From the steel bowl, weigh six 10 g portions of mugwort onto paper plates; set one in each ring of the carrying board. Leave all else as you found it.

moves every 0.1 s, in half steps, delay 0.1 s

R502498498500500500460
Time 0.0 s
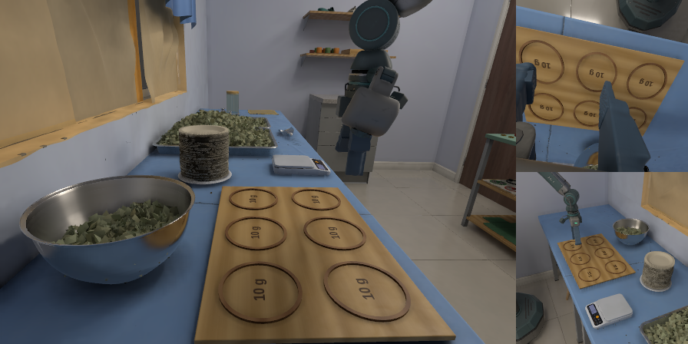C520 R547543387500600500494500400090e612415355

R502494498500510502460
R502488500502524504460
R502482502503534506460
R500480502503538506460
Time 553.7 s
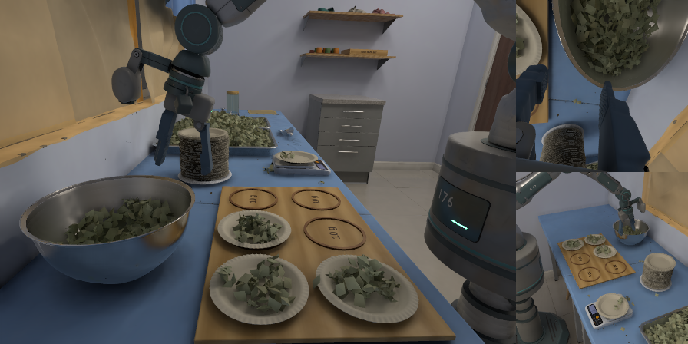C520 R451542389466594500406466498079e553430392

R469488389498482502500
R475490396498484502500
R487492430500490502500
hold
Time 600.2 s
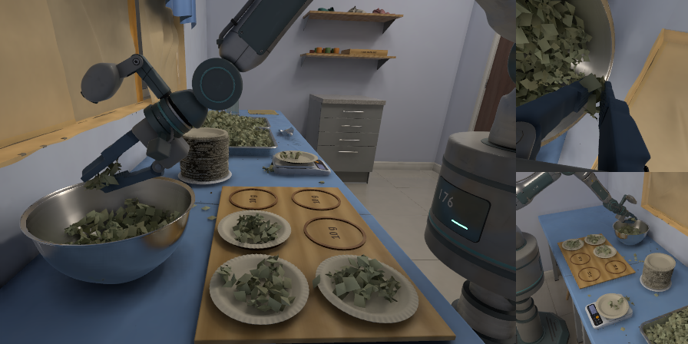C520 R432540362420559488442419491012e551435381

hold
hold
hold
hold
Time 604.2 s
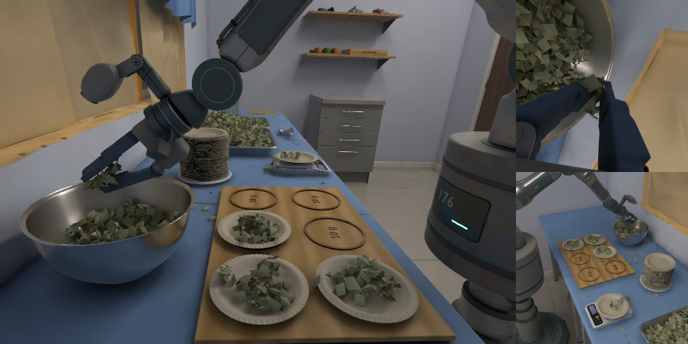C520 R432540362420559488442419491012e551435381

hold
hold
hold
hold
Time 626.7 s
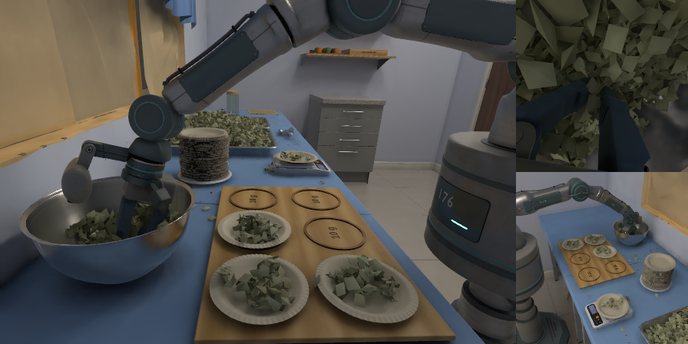C520 R439579368471594484417467455013e539468386

hold
hold
hold
hold
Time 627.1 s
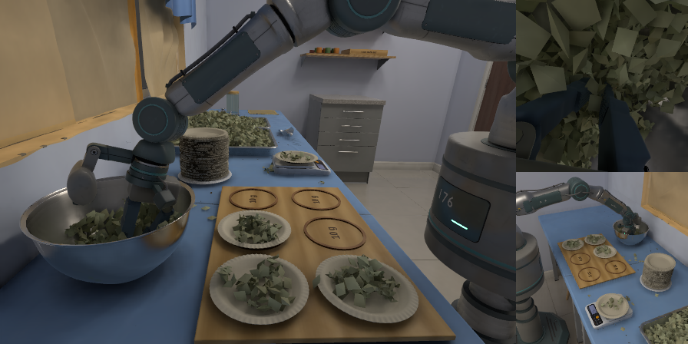C520 R440579368471595484417467455013e539468386

hold
hold
hold
hold
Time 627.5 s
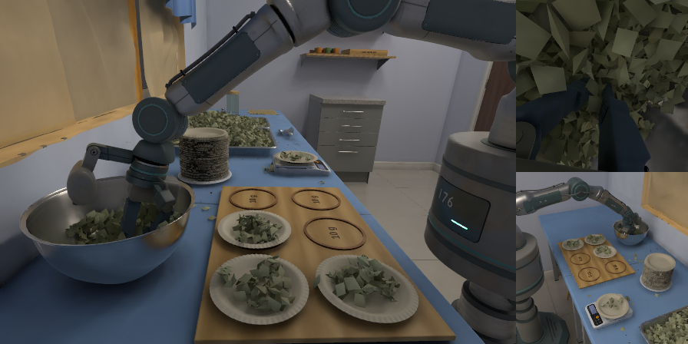C520 R440579368472595484417468455013e539468386

hold
hold
hold
hold
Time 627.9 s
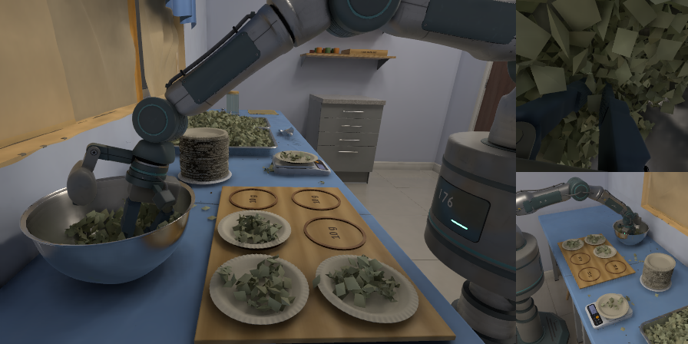C520 R440579368472595484417468455013e539468386

hold
hold
hold
hold
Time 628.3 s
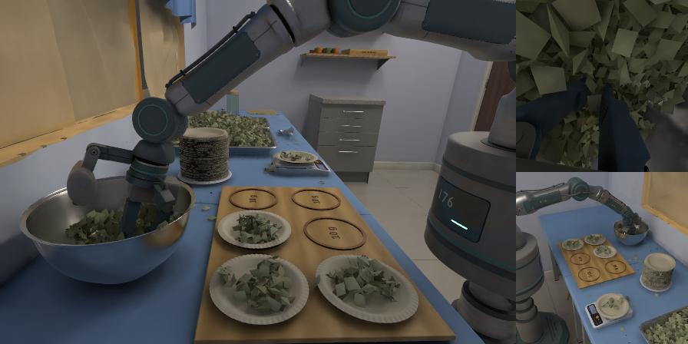C520 R440579368472595484417468455013e539468386

hold
hold
hold
hold
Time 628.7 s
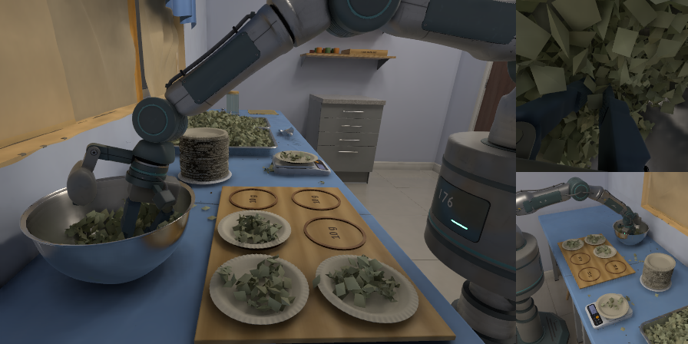C520 R440579368472595484417468455013e539468386

hold
hold
hold
hold
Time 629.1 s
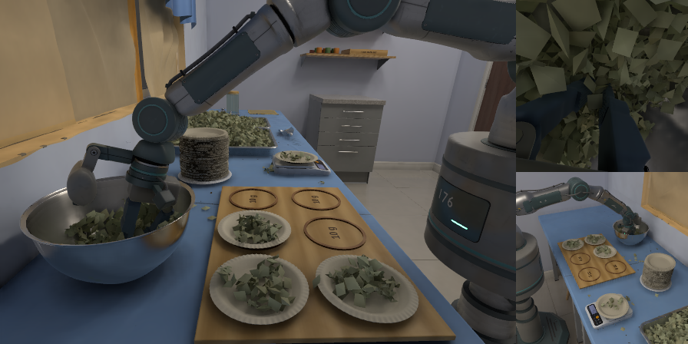C520 R440579368472595484417468455013e539468386

hold
hold
hold
hold
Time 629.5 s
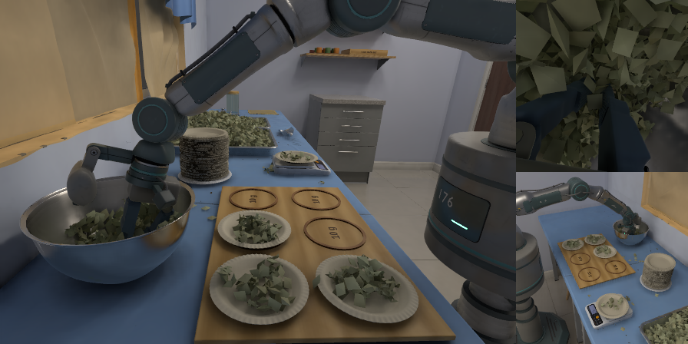C520 R440579368472595484417468455013e539468386

hold
hold
hold
hold
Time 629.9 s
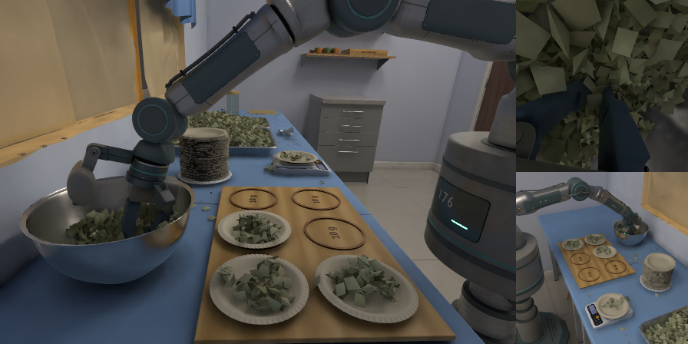C520 R440579368472595484417468455013e539468386

hold
R500466500496500507500
R498436499492500514500
R498414499490500519500
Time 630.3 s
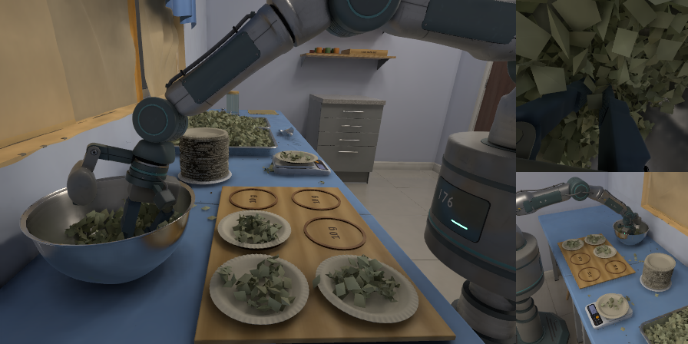C520 R440578368471594484417466455013e539466386

R501420498491502518500
R493432496497510519500
R488444493503520520500
R488452489504524522500
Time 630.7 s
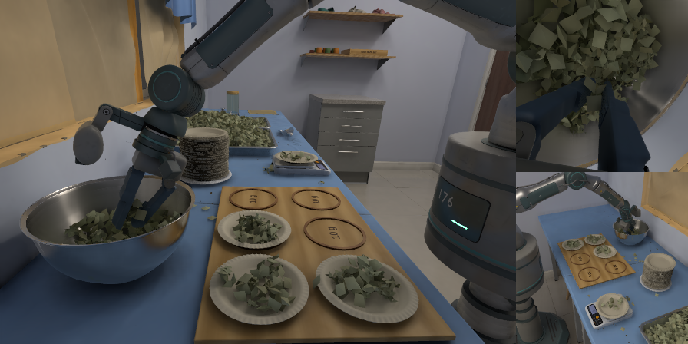C520 R439563368458588480422453459013e544450387

R488450488502524525500
R489448491498522527500
R487448489494520530500
R487450488491518529500
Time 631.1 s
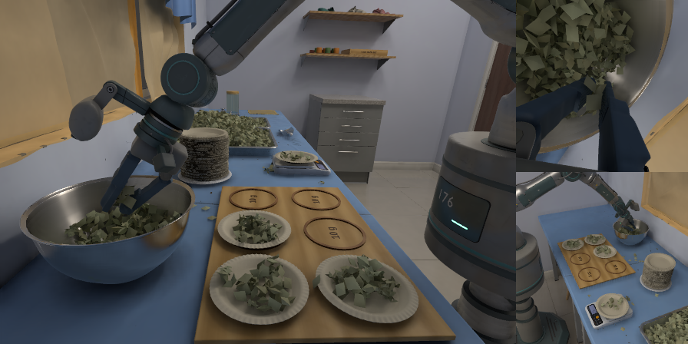C520 R436553365441580488425441471013e548442383

R489450489488516530500
R488448489483514529500
R490452490480510529500
R493466493487506518500
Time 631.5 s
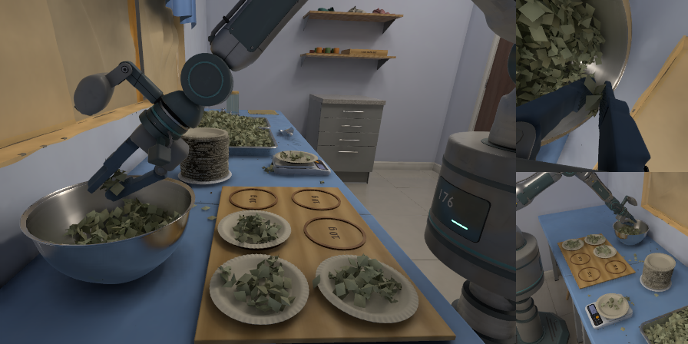C520 R433544362425566490436425485013e551436380

hold
hold
hold
hold
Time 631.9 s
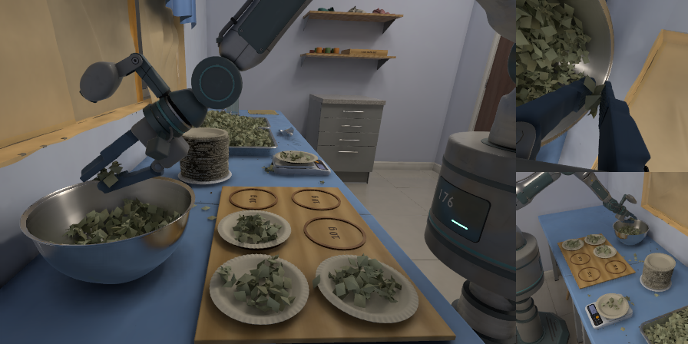C520 R432540361420559488442419491013e551435380

hold
R502496502
R501496504
hold
hold
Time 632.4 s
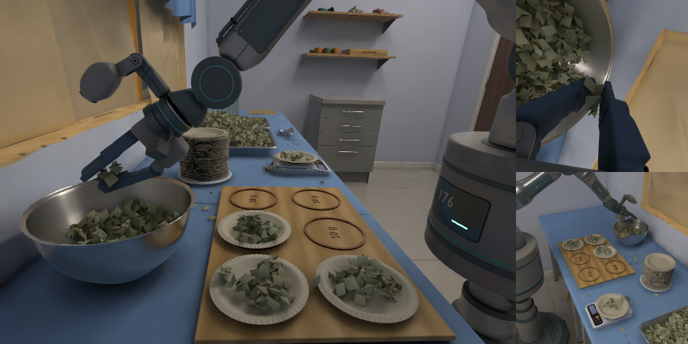C520 R432540362420559488442419491013e551435381

hold
R510500501502500488500
R520504503504500474500
R526502504505500466500
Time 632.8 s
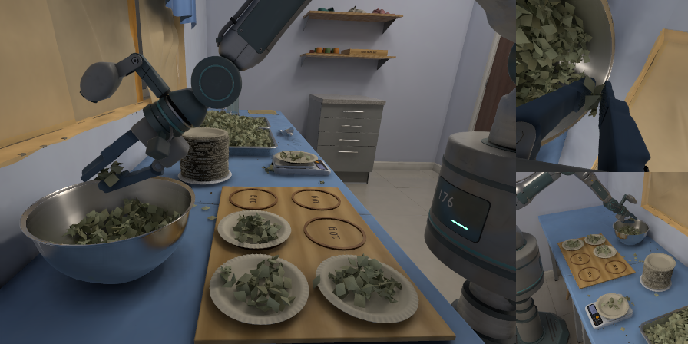C520 R432540362422561488440421491013e551435381

R526502504505500466500
R526502504505500466500
R526502504505500466500
R526502504503500466500
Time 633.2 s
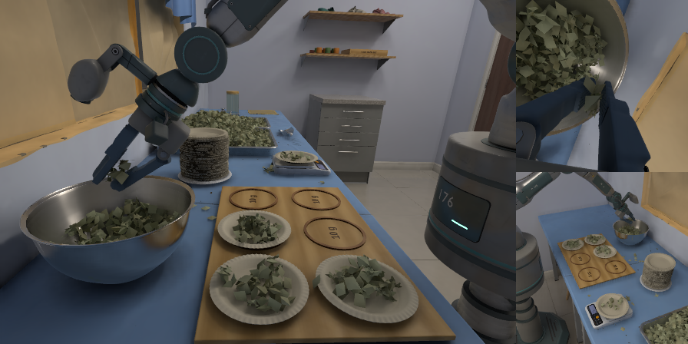C520 R437541363438578491423437488013e552433381

R526502504505500466500
R528502504505500466500
R526502502505498468509
R511504492502486484500
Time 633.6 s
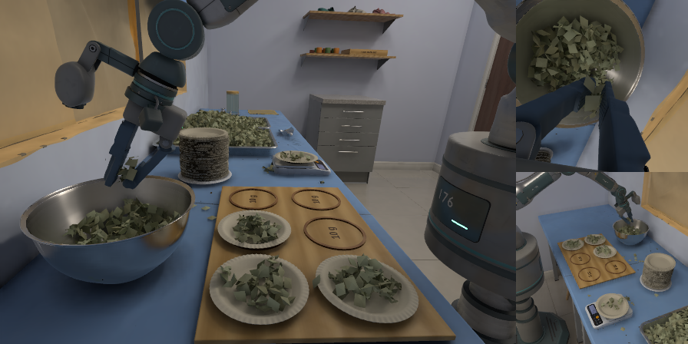C520 R442542363457590494411457487013e551436381

R495506481500472500519
R488508476496462510500
R486506474495460513510
R486506472494462513500
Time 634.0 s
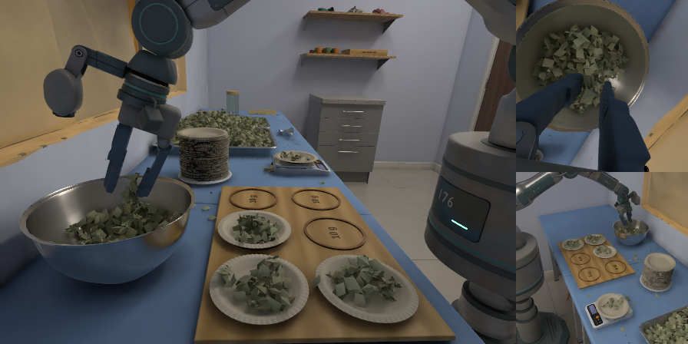C520 R442544360463592488412462472032e549439381

R486506471493462512509
R487506472492462512500
R488506473491462511510
R490506472491462511500
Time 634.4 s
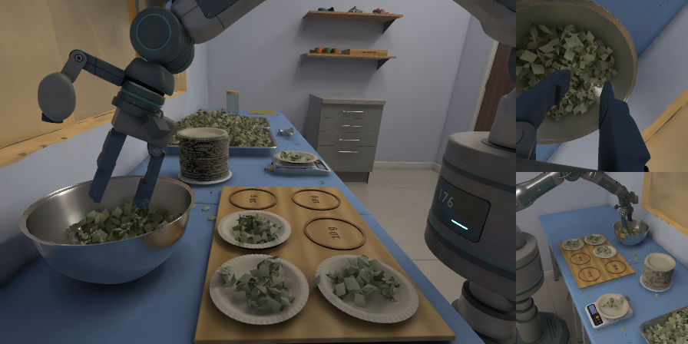C520 R439546354461589475426454452051e547443382

R489506472490460510513
R490508471488460511500
R491512472489462509509
R492522473488462508500
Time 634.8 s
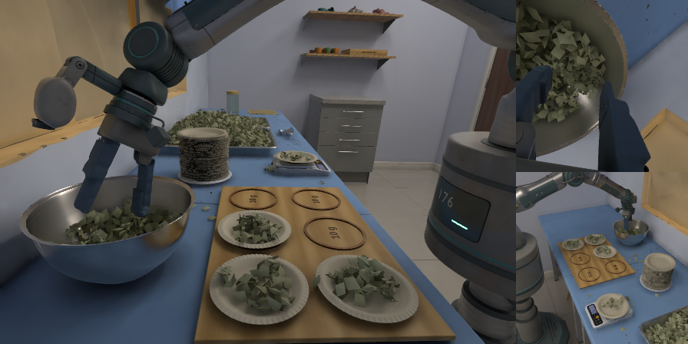C520 R436548349464584459444446437074e544450384

R492532473489464509500
R496552481492474506500
R499566487495484503500
R503576494
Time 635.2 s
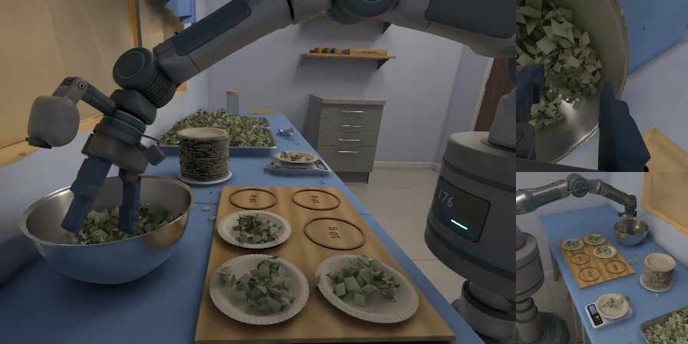C520 R434555344471580447462440430082e540464386

R504572498498498501482
R504548503
R504524504498500501465
R505512506
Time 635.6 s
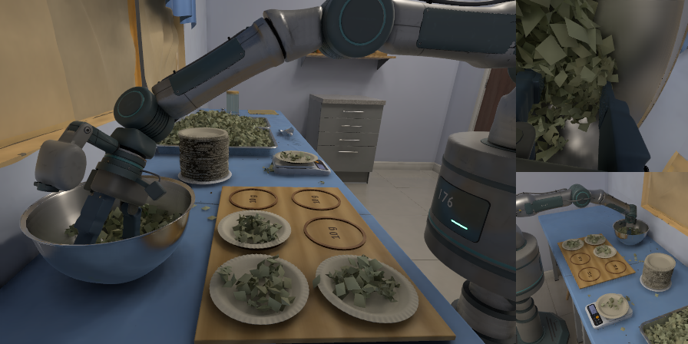C520 R434568343473579445465439429079e538477386

R508516507500500500471
R510516511
R511516513500502500479
R510514515
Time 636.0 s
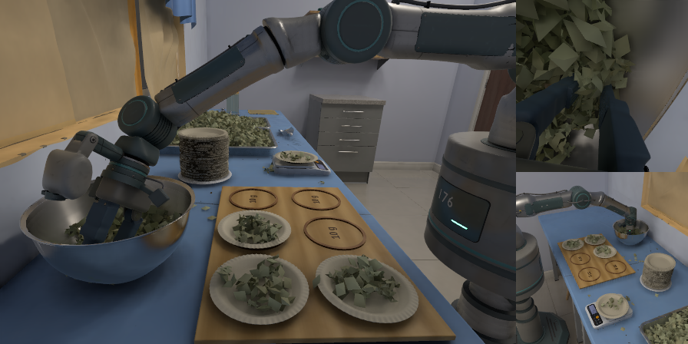C520 R435572344473579445465439429030e538479387

R509512513
R507508510
R506502504
hold
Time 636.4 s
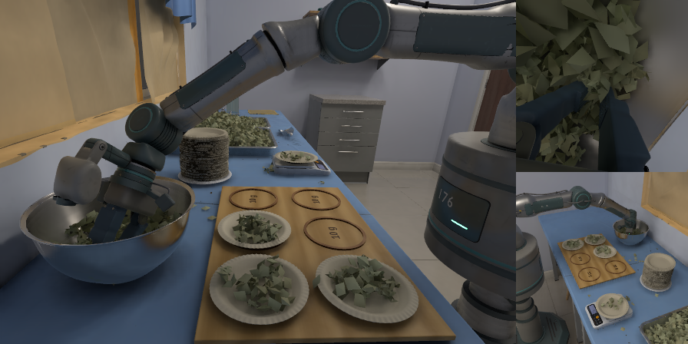C520 R436575347473579445464439430013e538479388

R504492498499500503500
R502474499494500505500
R502450499486500507500
R502436499482500509500
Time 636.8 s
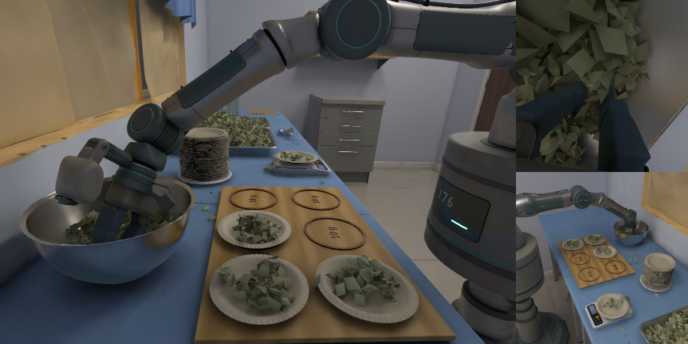C520 R436573347472578444465437430013e538477389

R502436499484502508500
R500452504497512499500
R500468513512524492500
R500476516518532488500
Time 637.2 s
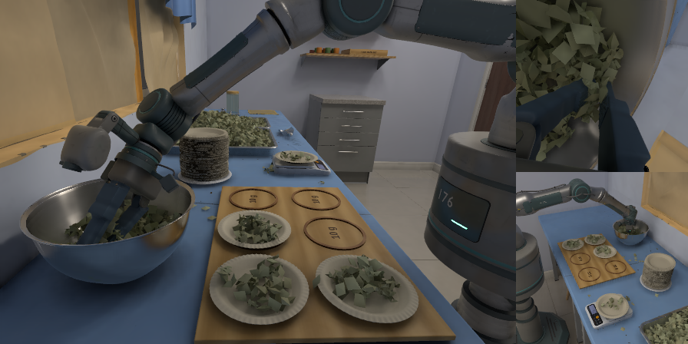C520 R436563347467571438466430437013e539467391

R500476516520534490500
R500478517518534495500
R499476518516534498500
R499476517514534501500
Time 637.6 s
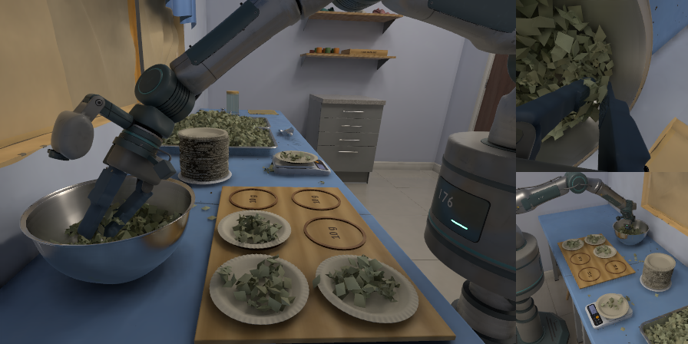C520 R435558350460580456448440439013e542456386

R497474517511532503500
R498476517510532506500
R499474517507532508500
R501474516505530511500
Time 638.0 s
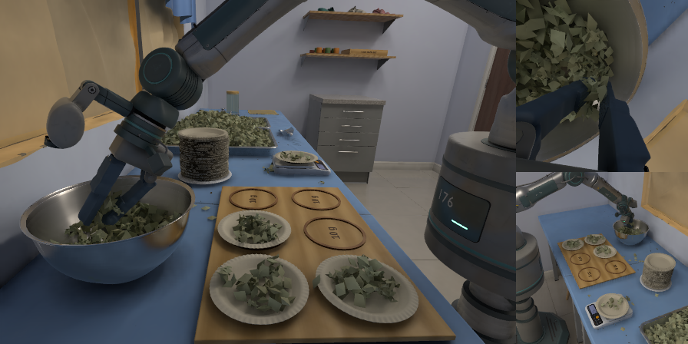C520 R434554354450582472436443448013e545448382

R500474519501528513500
R499474518498526515500
R498474517496526516500
R498472514493524516500
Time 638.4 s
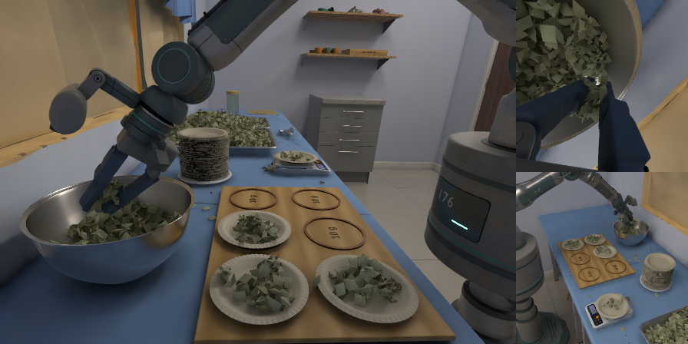C520 R433549357439578484432438461013e548441380

R499474515492520516500
R502484513494514511500
hold
hold
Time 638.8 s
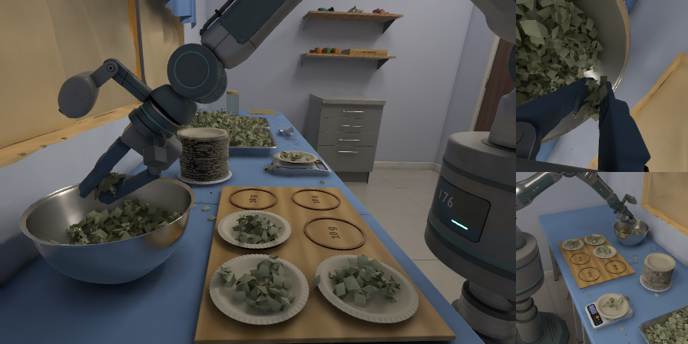C520 R432544359430570489434430474013e550438379

R503498503500500500500
R503498503
hold
R503498505
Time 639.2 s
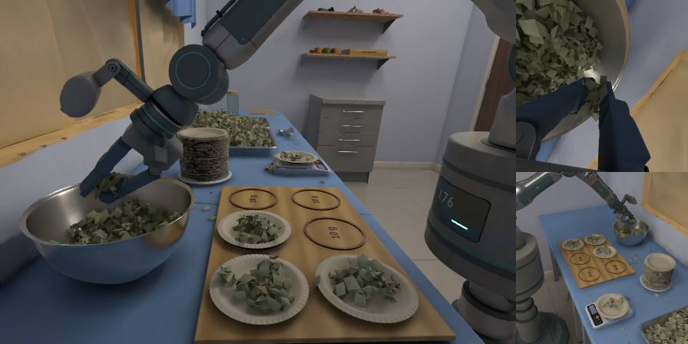C520 R432544359429570489434429474013e550438379

R502490509494506507500
R501480513488512513500
R501472515481514518500
R499472514480514518500
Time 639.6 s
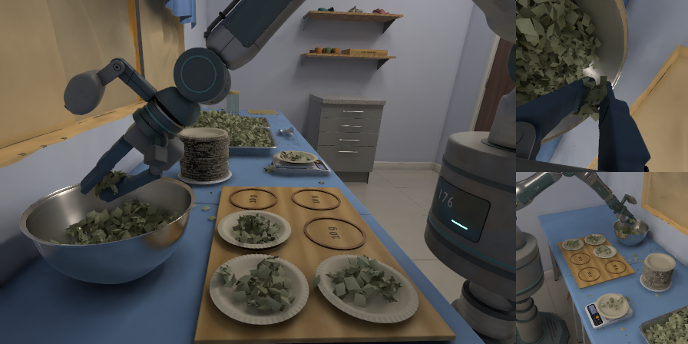C520 R432543360426567490436426479013e551437379

R498480510485508514500
R500490502493504505500
hold
R502496498500500500500
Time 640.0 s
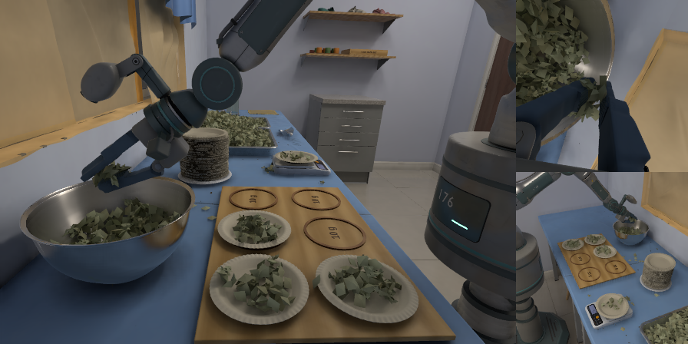C520 R432540362420559488442419491013e551435381

hold
hold
hold
hold
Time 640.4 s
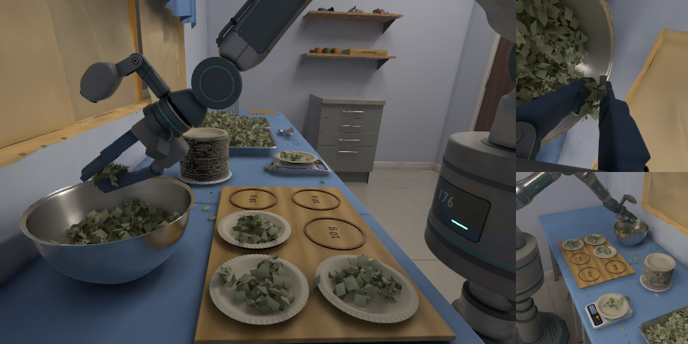C520 R432540362420559488442419491013e551435381

hold
hold
hold
hold
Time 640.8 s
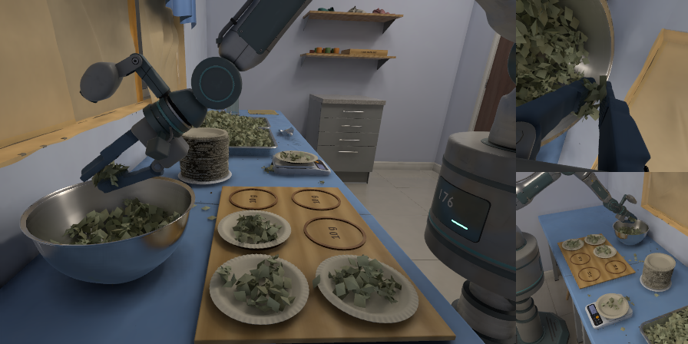C520 R432540362420559488442419491013e551435381

hold
hold
hold
hold
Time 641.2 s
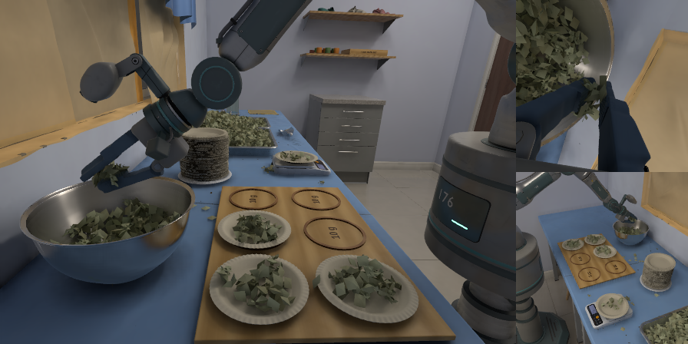C520 R432540362420559488442419491013e551435381

hold
hold
hold
R502496502500500500507
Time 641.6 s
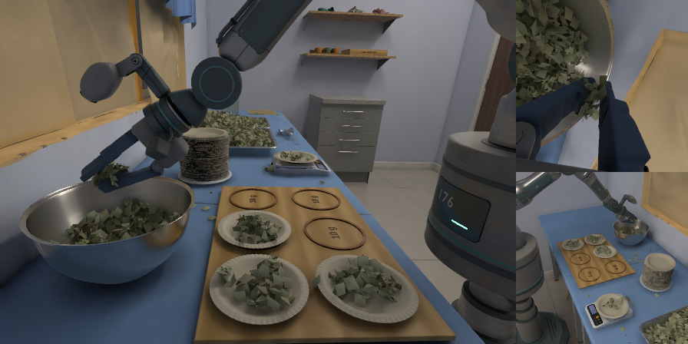C520 R432540362420559488442419491013e551435381

hold
hold
hold
hold
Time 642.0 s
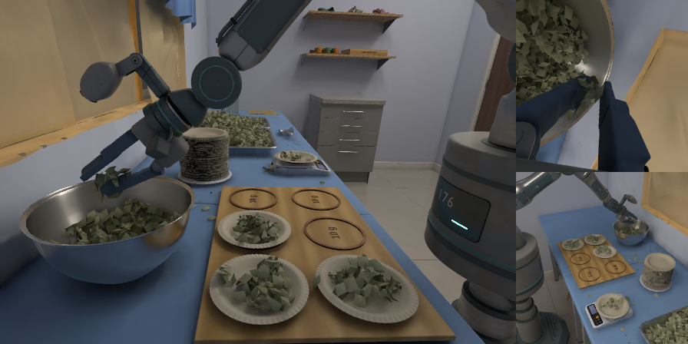C520 R432539362420559488442419491020e551435381

hold
R502498500500500500492
hold
hold
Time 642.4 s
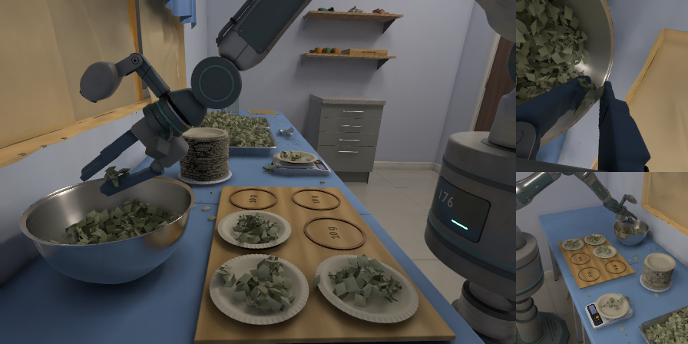C520 R432540362420559488442419491019e551435381

hold
hold
hold
hold
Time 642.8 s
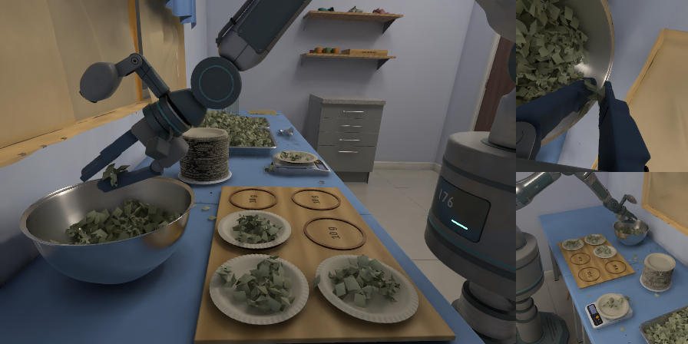C520 R432540362420559488442419491012e551435381

R512498502502500488508
R520498503504500474515
R526494504505500466500
R526496504505500466508
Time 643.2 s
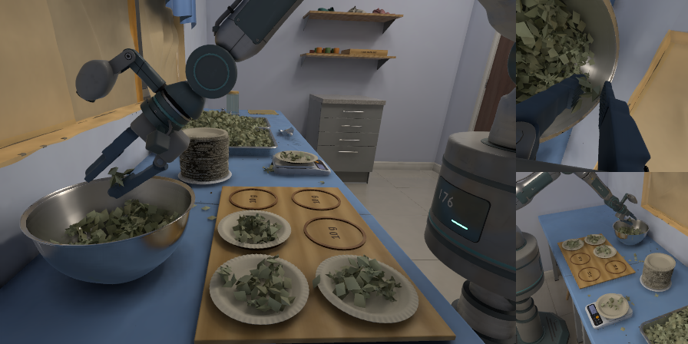C520 R434540362427568489433426490027e552434381

R526496504505500466500
R526498504505500466507
R526496502503500466500
R528498504505500466508
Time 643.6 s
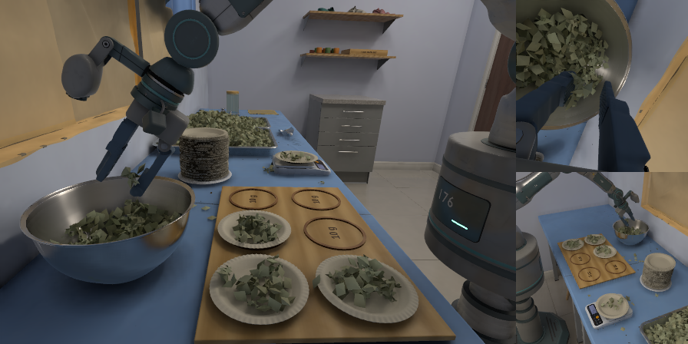C520 R439540363445583492418444488042e553433381

R526496504505500466500
R526496504505500468500
R518496503503500478500
hold
